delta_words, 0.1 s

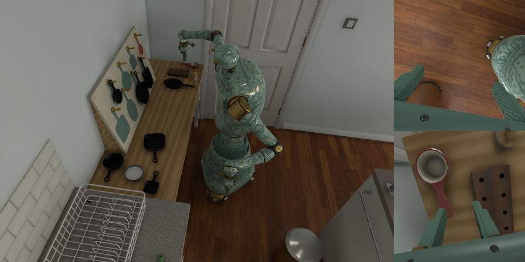R -46 1324 2063, 9 100 -2, -12 -1 -99, 43. L 249 1522 934, -2 100 0, 9 0 100, 110. Base. Camera 2218, 3 73 68, 100 -4 0

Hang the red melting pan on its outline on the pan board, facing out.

R right 22 down 18 away 31 tipright 5 L right 0 B500500500
